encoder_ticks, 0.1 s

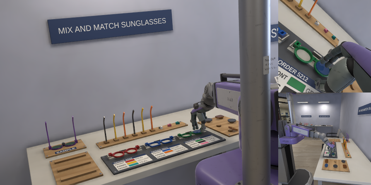R joints 19 82 32 16 -47 -27, 641 -152 37, 1 -1 -100, 100 1 1, 36, tips 15 22 122, 23 74 123, 6 73 123, -8 30 74, -18 31 65. Torso joints 699. Base. Camera -443 560 534, 91 -36 -22, -39 -92 -10
2266,2978,32,2226,1513,1740,36,15,22,122,23,74,123,6,73,123,-8,30,74,-18,31,65,699,0,0,2048

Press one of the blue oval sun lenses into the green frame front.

2267,2978,27,2230,1511,1732,36,15,22,122,23,73,123,6,72,123,-8,31,77,-17,32,69,699,0,0,2048
